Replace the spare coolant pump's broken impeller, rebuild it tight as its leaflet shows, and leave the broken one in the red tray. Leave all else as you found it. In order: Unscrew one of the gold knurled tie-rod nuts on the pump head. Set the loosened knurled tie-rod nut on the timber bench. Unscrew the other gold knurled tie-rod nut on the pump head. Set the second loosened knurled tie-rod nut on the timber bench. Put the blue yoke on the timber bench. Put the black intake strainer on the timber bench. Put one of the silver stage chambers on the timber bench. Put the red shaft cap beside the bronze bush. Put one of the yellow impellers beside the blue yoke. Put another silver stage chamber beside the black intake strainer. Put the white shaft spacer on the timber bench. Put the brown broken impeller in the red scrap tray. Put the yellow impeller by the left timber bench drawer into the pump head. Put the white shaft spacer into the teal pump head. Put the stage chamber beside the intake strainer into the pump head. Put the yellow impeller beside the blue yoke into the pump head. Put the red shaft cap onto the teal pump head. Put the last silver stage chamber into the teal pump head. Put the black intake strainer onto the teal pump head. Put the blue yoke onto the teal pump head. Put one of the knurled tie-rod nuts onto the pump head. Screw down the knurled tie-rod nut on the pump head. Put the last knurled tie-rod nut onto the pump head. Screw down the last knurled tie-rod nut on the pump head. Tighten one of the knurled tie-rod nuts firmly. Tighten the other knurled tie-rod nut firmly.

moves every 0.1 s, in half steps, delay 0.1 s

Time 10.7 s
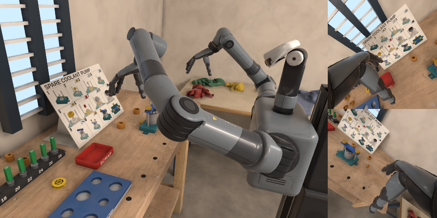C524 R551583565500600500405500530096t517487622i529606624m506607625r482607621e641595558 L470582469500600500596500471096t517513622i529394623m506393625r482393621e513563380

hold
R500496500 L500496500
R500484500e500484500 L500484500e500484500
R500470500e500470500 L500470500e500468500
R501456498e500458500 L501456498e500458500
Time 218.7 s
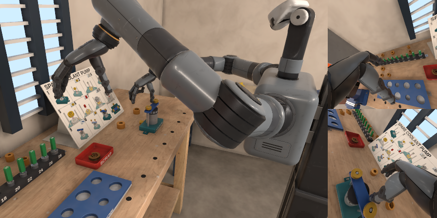C524 R479613531500600500404500471073t525508625i528598625m506597625r487540567e590569559 L452553396501600500598499520096t517513622i529394623m506393625r482393621e529539340

R548508528t491480498
R536506513t498477497 L508494502
R512496502t502490499 L505496496
R497500494t505499501 L498502492
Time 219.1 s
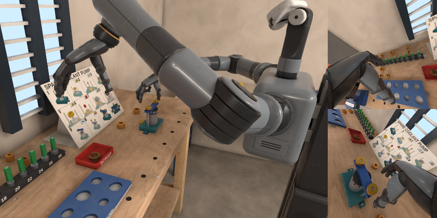C524 R487614538500600500404500471082t512499623i528598625m506597625r487540567e598569562 L452553399501600500598499520096t517513622i529394623m506393625r482393621e528539341

R491502495t505503501 L495504493
R495502497
hold
hold
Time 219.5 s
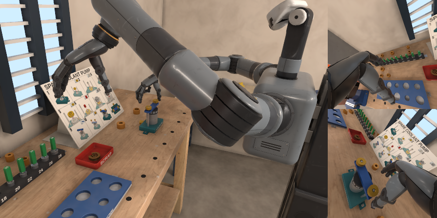C524 R486614536501600500405500470085t517496623i528598625m506597625r487540567e597569562 L451553398501600500598499520096t517513622i529394623m506393625r482393621e528539340

R504500484
R503500465 L499500502
R496502457
R488500459
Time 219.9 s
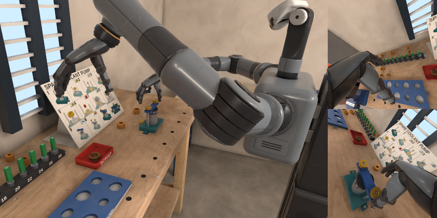C524 R487614533500600500405500470085t517495623i528598625m506597625r487540567e597569562 L452553398501600500598499520096t517513622i529394623m506393625r482393621e528539340

R474498468t501504501
R462498482t500506502
R460498503t499507502
R464500524t497508502
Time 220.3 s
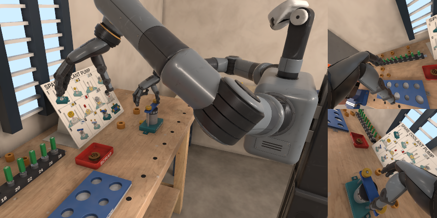C524 R484614527501600500404501470090t519491622i528598625m506597625r487540567e591570560 L452553398500600500598500520096t517513622i529394623m506393625r482393621e528539340

R481502540501498503500t494507501e496496498
R500502550t492504500e511490506 L500500504
R524502540t494499499e526496511 L502500508
R540500523t495494499e535498514
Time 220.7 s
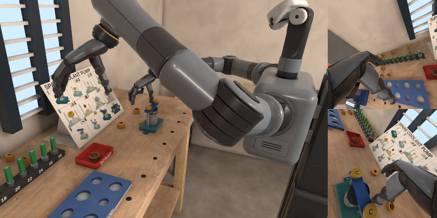C524 R478614531500600500405500470076t518504625i528598625m506597625r487540567e589570559 L451553397501600500598499520096t517513622i529394623m506393625r482393621e528539340

R544500499t498489499e534494513
R537500477t502487498
R517500459t506490498 L503496495
R497498455t508495499
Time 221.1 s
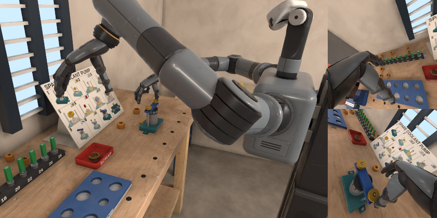C524 R485614534500600500405500470082t509499624i528598625m506597625r487540567e596569561 L452553399501600500598499520096t517513622i529394623m506393625r482393621e528540340

R474500463t506500500 L497502494
R459500478t504503501
R458500502t501505501 L498502499
R465500527t499506502
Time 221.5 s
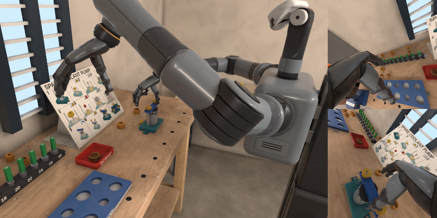C524 R482614526500600500405500470091t520490622i528598625m506597625r487540567e591570560 L452553398501600500598499520096t517513622i529394623m506393625r482393621e528539340

R485500544t496505501 L500500504
R504502552t493504501
R525504543t492499499
R542502532t492494499 L503498506
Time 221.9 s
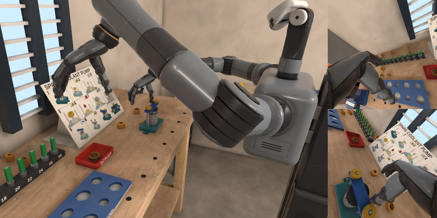C524 R478613530500600500405500470080t522501625i528598625m506597625r487540567e589570559 L452553397501600500598499520096t517513622i529394623m506393625r482393621e528539340

R549502522t494488498 L504496505
R545502513t499485498 L506496501
R524498506t502491498
R504500500t503498500 L500500496
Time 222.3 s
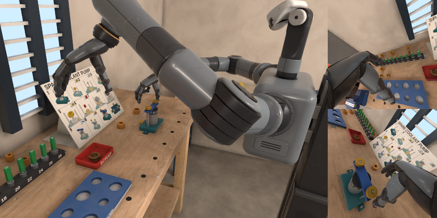C524 R486614537499600500405499470084t513496624i528598625m506597625r487540567e597570562 L452553399501600500598499520096t517513622i529394623m506393625r482393621e528539340

Rt503502501
R496502498t502503501 L496502498
hold
R502498501
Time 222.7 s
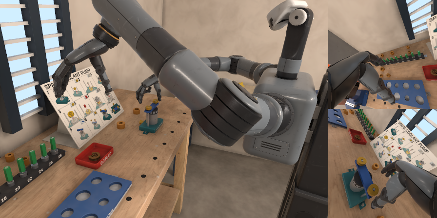C524 R487614537500600500405500470086t516495624i528598625m506597625r487540567e598570562 L451553398501600500598499520096t517513622i529394623m506393625r482393621e528539340

R502494501t500501500i500499500m500497500
R500478500t500507500i499493500m500492500 L500500500
R499456497501498498500t500511500i499490500m500488500e496474500
R501438482501490498500t500510500i499490500m500488500
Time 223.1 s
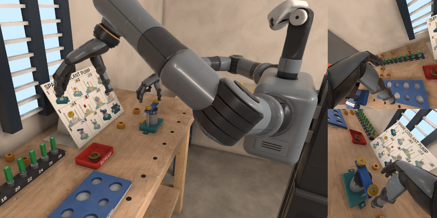C524 R487613537500600500405500470083t517497624i528597625m506596625r487540567e598569562 L452553398501600500598499520096t517513622i529394623m506393625r482393621e528539340

R501434460500480500500t500509500i499490500m500490500
R502454433500476500500t500509500i499491500m500495500
R501482417500478500500t500499500i500501500m500499500
R499508413500478500500t501506499i500498499m500495499r500500499
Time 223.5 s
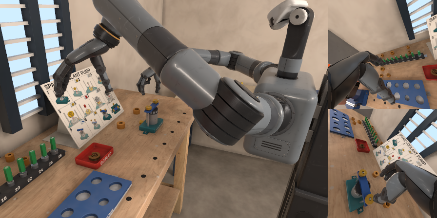C524 R487600528500600500409500458054t517511624i527582625m506581625r487540567e594564561 L452553398501600500598499520096t517513622i529394623m506393625r482393621e528539340

R499526422500478500500t500501500m500498500r500500501
R500538453498484499500t500503500i500496500r500500501
R501540480498484499500t500506500i500497500m500498500r500500499
R501526498500456500500t500501500i500499500m500501500r500500499
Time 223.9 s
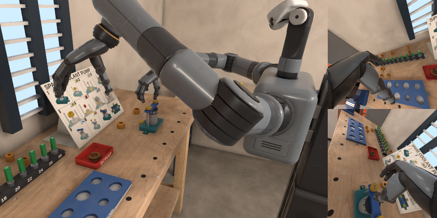C524 R487605513500600501416500445049t517514624i527580624m506578625r487540567e589567559 L452553398501600500598499520096t517513622i529394623m506393625r482393621e528539340

R502508501500422500500
R499500502500406500500r500500501
R498498499500408500500e431504459
R499498497498442499500
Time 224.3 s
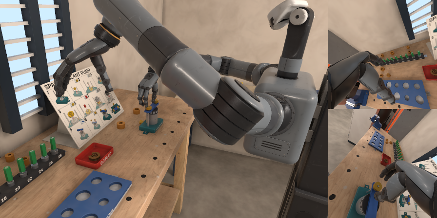C524 R487608513500600501452501412047t517515624i526579625m506579624r487540566e581571555 L452553398501600500598500520096t517513622i529394623m506393625r482393621e528539340

R501498498498478499500
hold
hold
hold
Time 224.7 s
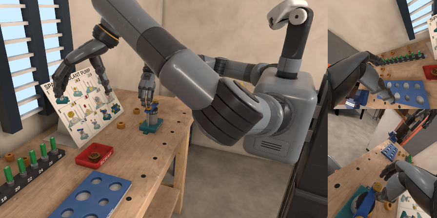C524 R487608512500600500477500403048t517515624i526579625m506579624r487540567e575571551 L452553398501600500598499520096t517513622i529394623m506393625r482393621e528539340

hold
R496500498
hold
hold
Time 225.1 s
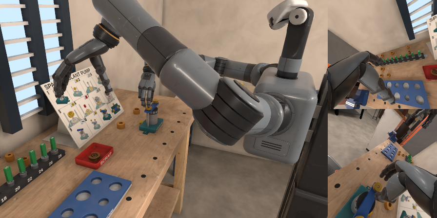C524 R487608512500600500477500403048t517515624i526579625m506579624r487540567e575571551 L452553398501600500598499520096t517513622i529394623m506393625r482393621e528539340

R501500503
hold
hold
R500522500t500506500i499495500m500494500
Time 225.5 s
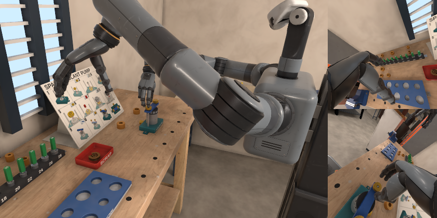C524 R487608512500600500477500403048t517515624i526579625m506579624r487540567e575571551 L452553398501600500598499520096t517513622i529394623m506393625r482393621e528539340

R502540501t500512500i499489500m500489500
R504532502t500512500i499488500m500488500
Rt500508500m500492500
Rt500506498i500497499m500497499r500500499
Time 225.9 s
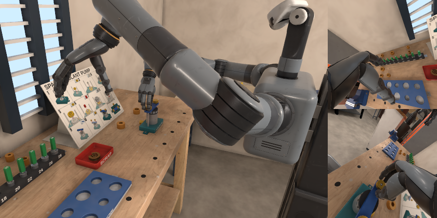C524 R487614513500600500477500403028t517524624i526569625m506569625r487540567e576574551 L452553398501600500598499520096t517513622i529394623m506393625r482393621e528539340

R500500500502508501500t501515495i500493498m500494497r500500497
R499500502502546501500t502523492i499489497m500490496e534488525
R500498500500586500500t503523492i499489497m500490496r500500497
R503498499500602500500t503524492i499487496m500490496r500500497
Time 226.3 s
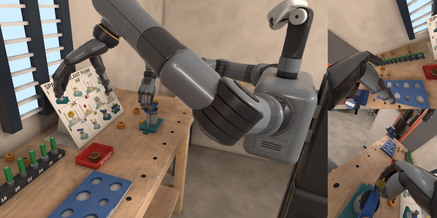C524 R487614513500600501463501407022t517528623i525567624m506565623r487540564e579573553 L452553398501600500598499520096t517513622i529394623m506393625r482393621e528539340

R501500498499600502500r500500497
R499500497499596502500r500500497e533496515
R499500497500596500500m500490497r500500497
R498500499500600500500
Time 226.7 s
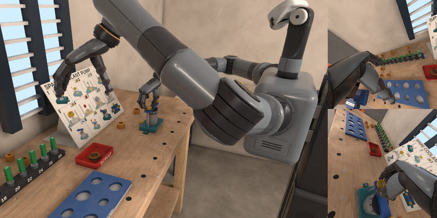C524 R487614512500600501410501456021t516529623i525567624m506565623r487540561e591570559 L452553398501600500598499520096t517513622i529394623m506393625r482393621e528539340

R498500499500606500500i499488497r500501498
R496500500500610500500
R496500500500612500500
R495500502502612501500t505524492r500501499
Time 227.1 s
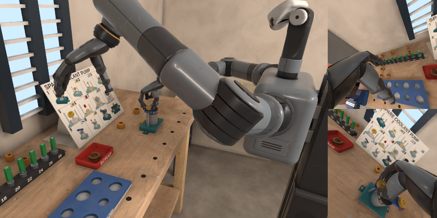C524 R487614512501600500405501532021t515528623i525566624m506565624r487541558e585573557 L452553398501600500598499520096t517513622i529394623m506393625r482393621e528539340

R495502502503612499500
R496500503502592496500e430498444
R496500503502548496500
hold
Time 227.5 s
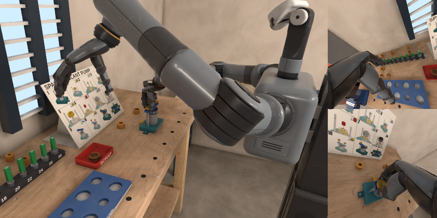C524 R487614512500600500454500589021t515528623i525566624m506565624r487542557e570575546 L452553398501600500598500520096t517513622i529394623m506393625r482393621e528539340

hold
hold
R496502503501542498500e472462476
R496502503500582500500e448430454 Le499498502
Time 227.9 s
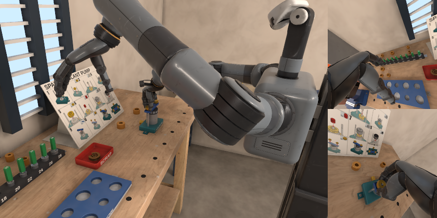C524 R487614512500600500460500591021t515528623i525565624m506565624r487542557e569575545 L452553398501600500598499520096t517513622i529394623m506393625r482393621e528539340

R496502503501598498500e444422440 Le499504502
R496500503499592497500t507525492r500501499e451434435
R496500503499558497500
R498500504501522498500
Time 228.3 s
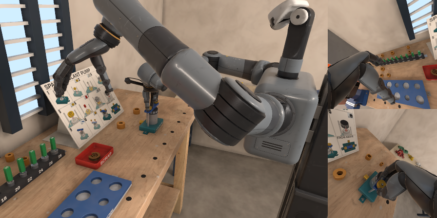C524 R486614512499600500522500598021t515528623i525565624m506565624r486542557e558560534 L452553397501600500598499520096t517513622i529394623m506393625r482393621e528539340

hold
R498500504
R498500504498500499500t504518495i499492498m500492497
Rt501506498i500497499m500497499e502486501
